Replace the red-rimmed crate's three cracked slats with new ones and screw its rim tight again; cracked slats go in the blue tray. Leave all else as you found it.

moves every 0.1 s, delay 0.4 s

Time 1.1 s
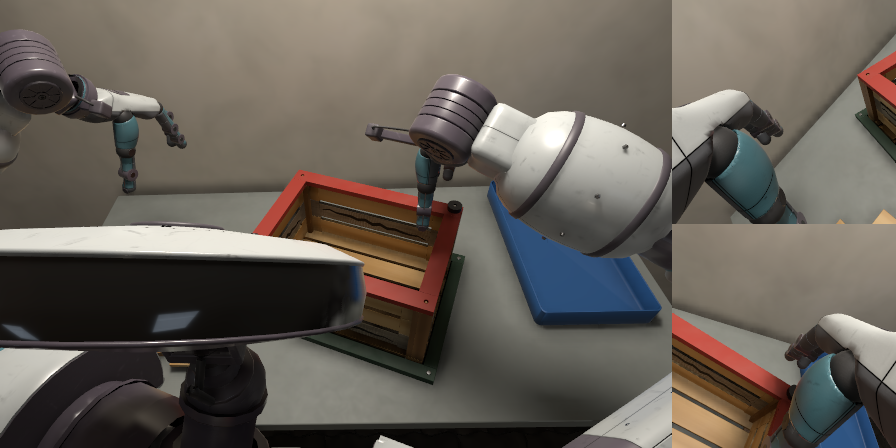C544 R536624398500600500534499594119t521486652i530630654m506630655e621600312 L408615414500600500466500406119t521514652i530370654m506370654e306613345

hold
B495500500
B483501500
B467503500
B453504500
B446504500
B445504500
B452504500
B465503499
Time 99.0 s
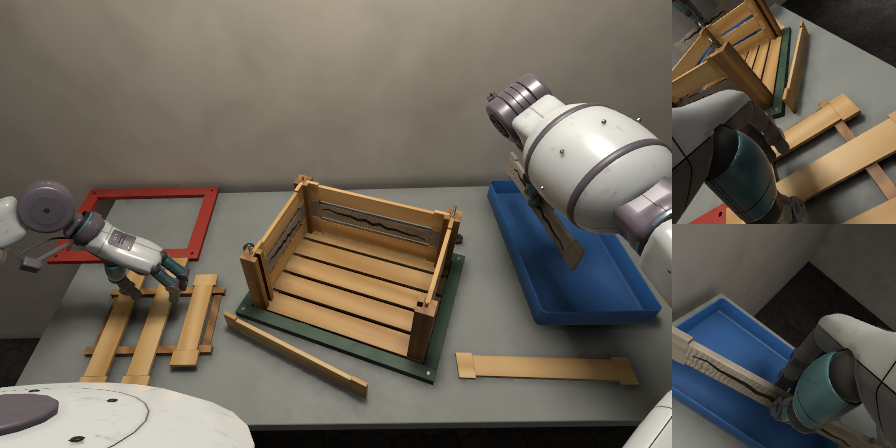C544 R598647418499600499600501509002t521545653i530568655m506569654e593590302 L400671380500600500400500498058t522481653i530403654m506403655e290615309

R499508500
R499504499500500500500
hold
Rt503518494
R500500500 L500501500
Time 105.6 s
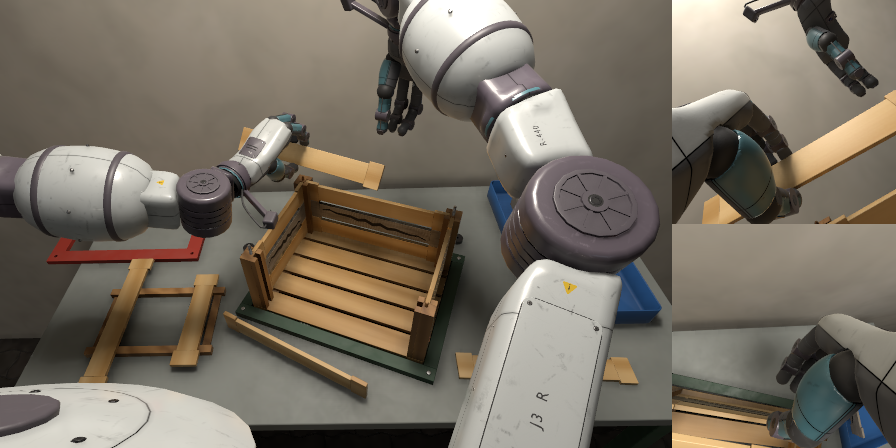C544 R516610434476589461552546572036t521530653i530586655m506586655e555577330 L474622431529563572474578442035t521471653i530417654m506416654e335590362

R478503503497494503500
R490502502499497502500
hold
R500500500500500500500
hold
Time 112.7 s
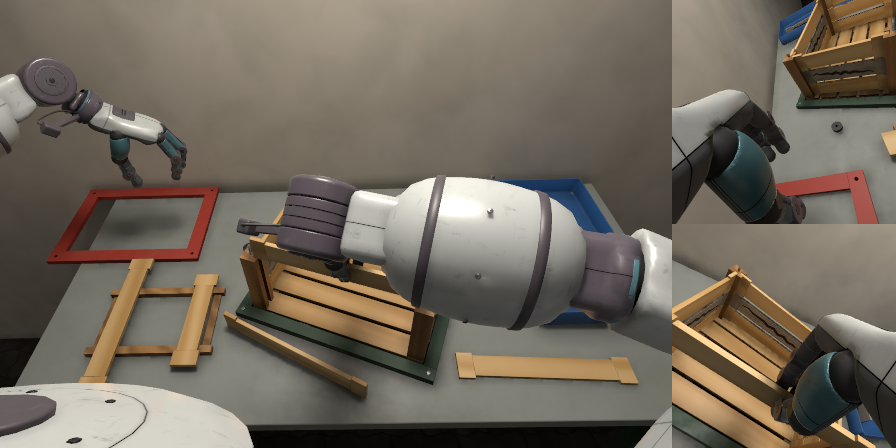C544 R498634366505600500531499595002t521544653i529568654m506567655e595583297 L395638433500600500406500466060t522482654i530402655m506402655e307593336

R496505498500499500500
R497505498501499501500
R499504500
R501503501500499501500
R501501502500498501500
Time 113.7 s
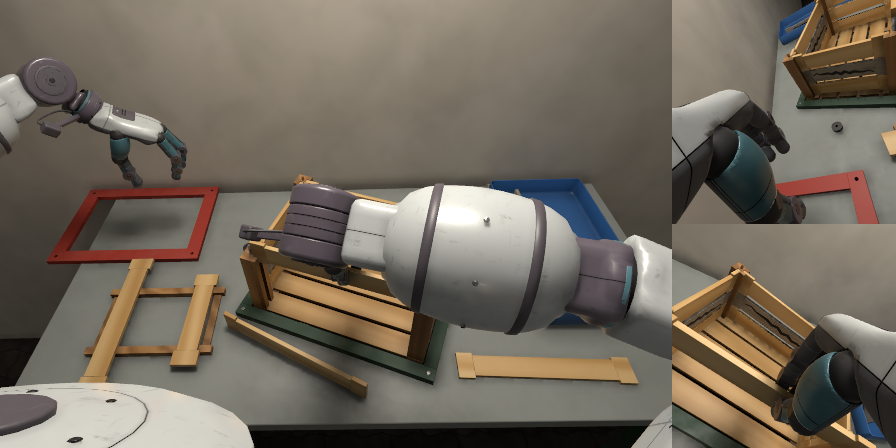C544 R497638367504600500530499595002t521544653i529568654m506567654e595585298 L395638433500600500406500466060t522482654i530402655m506402655e307593336

R501503498
R500501499500501501500
hold
R500500500
hold
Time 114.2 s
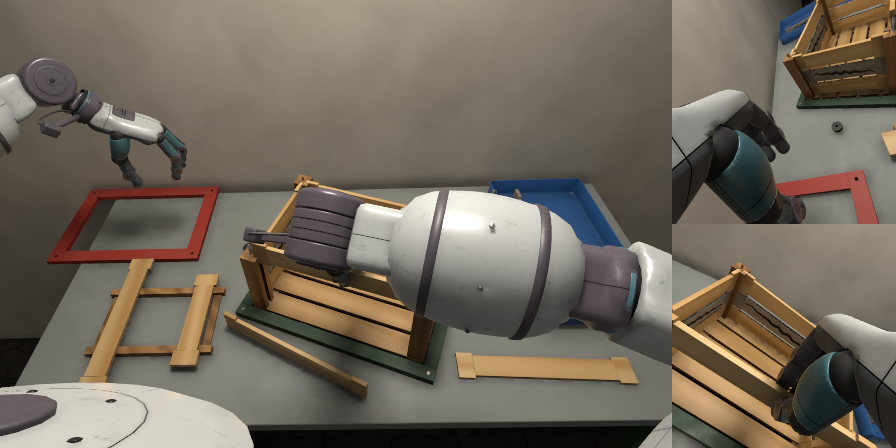C544 R498639367502600501531498595002t521545653i529568654m506567654e596587297 L395638433500600500406500466060t522482654i530402655m506402655e307593336

R500501500
R500505500
R500512500
R500520499501500500500e501508501
R500526499e502511502
R500529499e502515502
R500530500501500501500e503517501
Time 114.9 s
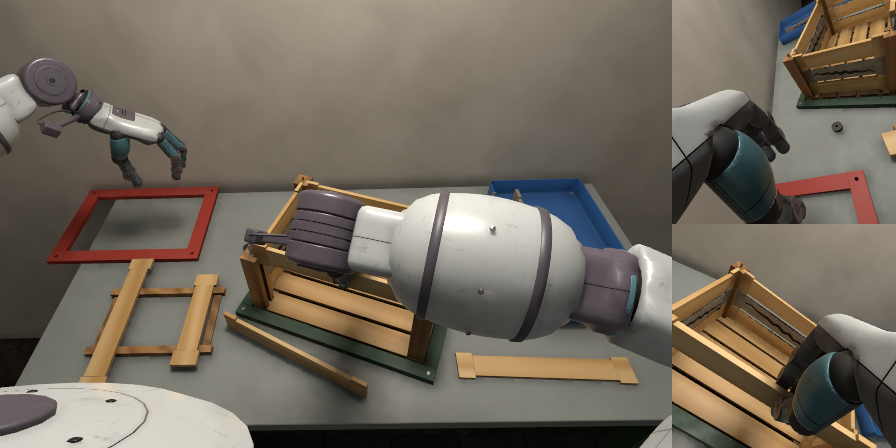C544 R498640366502600501531499595002t521545653i529568654m506567654e596588297 L395638433500600500406500466060t522482654i530402655m506402655e307593336

R500531500
R500530500
R500530499501500500500
R500529500e500515502
R500527499
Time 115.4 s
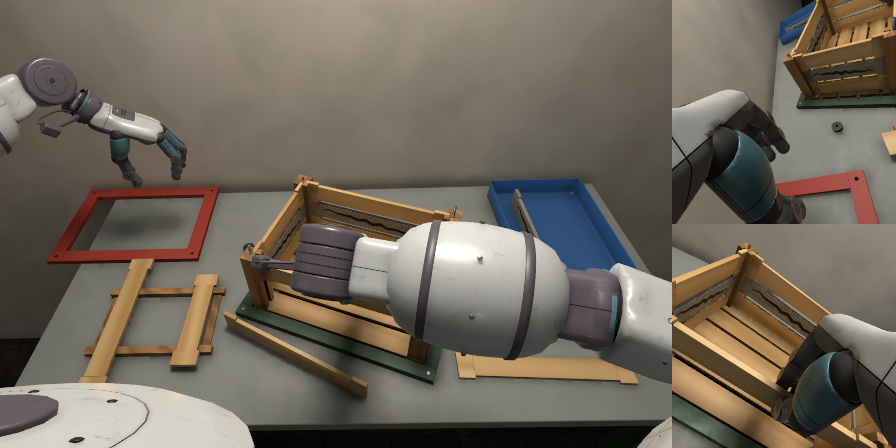C544 R497653366501600502531498595002t521545653i529568654m506567654e597594298 L394638433500600500406500466060t522482654i530402655m506402655e307593336

R500524499
R500518499
R500511500
hold
R500501500
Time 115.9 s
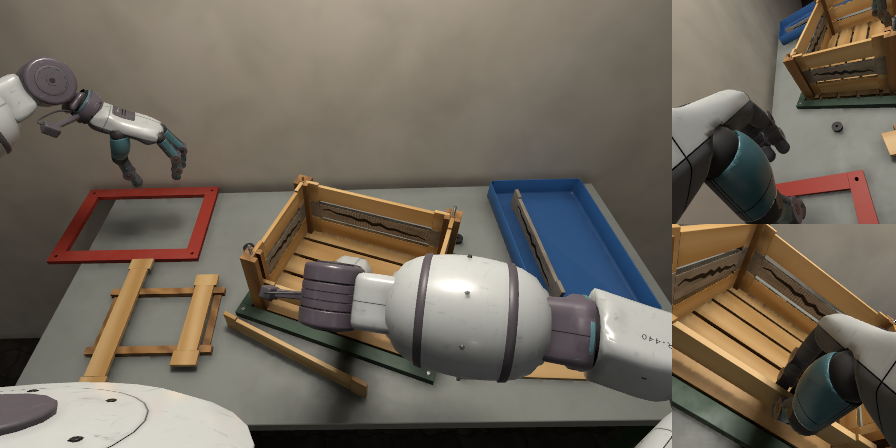C544 R498668366501600503531497595002t521545653i529568654m506567654e597603299 L395637433500600500406500466060t522482654i530402655m506402655e307593336

hold
hold
R500501500t500508498i500495498m500497499
Rt499500500i500499500m500499500
Rt500499500i500501500m500501500
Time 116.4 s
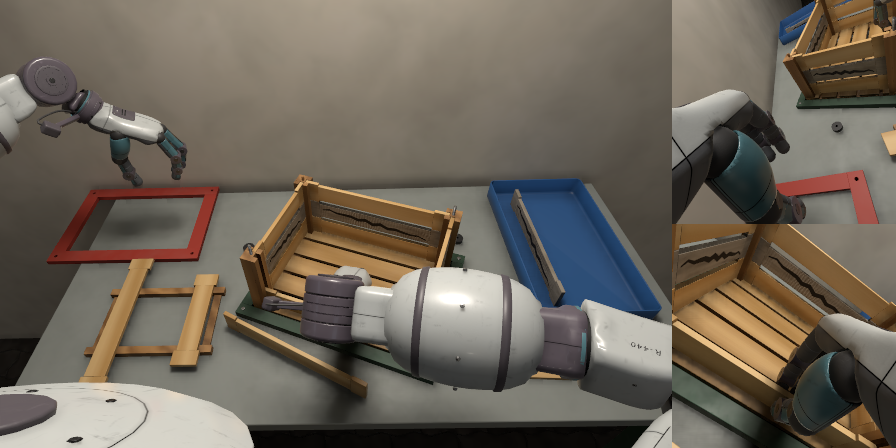C544 R498674366501600503531496595002t521545653i529568654m506567654e597607299 L394637433500600500406500466060t522482654i530402655m506402655e307593336

Ri500501500
R500498500t500500499i500501500m500501500
R500493500t500499500i500501500m500502500
R500487500t500495500i500506500m500506500
R500483500t500491500i500510499m500511499e502488498
R500485500t500489500i500512500m500513500e502487498
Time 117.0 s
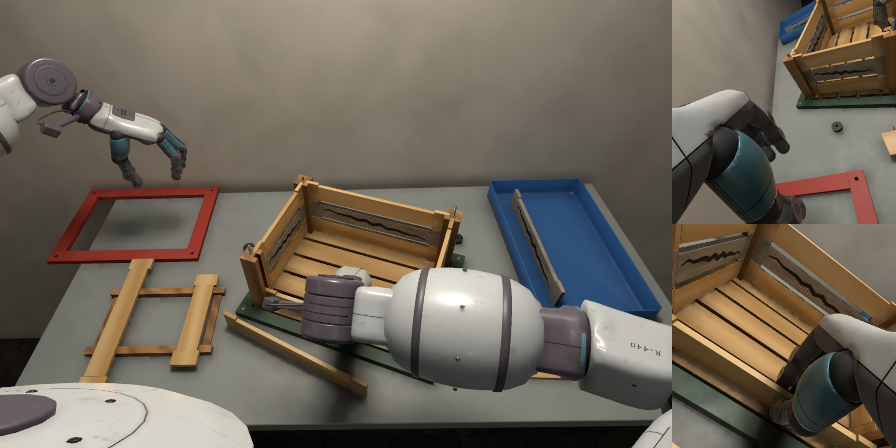C544 R498674366501600503531497595006t521542653i529569655m506569655e597607299 L395638433500600500406500466060t522482654i530402655m506402655e307593336

R500490500t500490500i500511500m500511500
R500495500t500495500
R500499500500500500500t500499500
hold
hold
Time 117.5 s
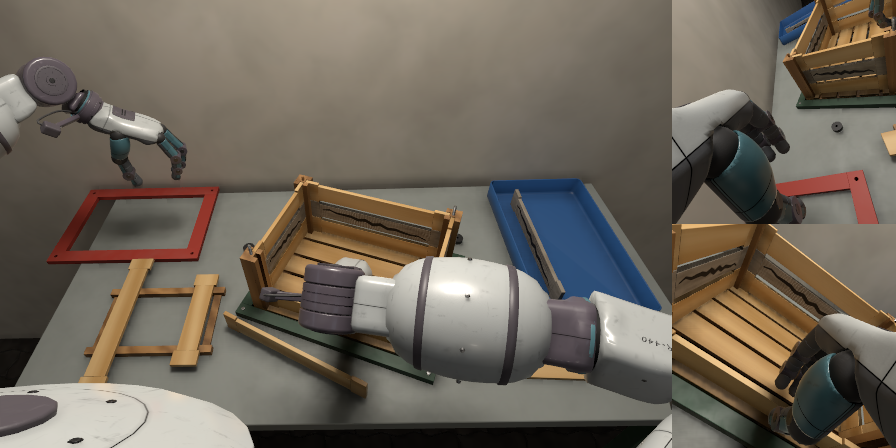C544 R498667366501600504531496595027t521533653i529581654m506581654e597603299 L394637433500600500406500466060t522482654i530402655m506402655e307593336

hold
Rt500495502i500507502m500496497
Rt500482503i497521503m500480483
Rt500468501i494531501m501470460
Rt501464497i493535496m502477454
Rt501473496i495524495m502490459
Rm501497480
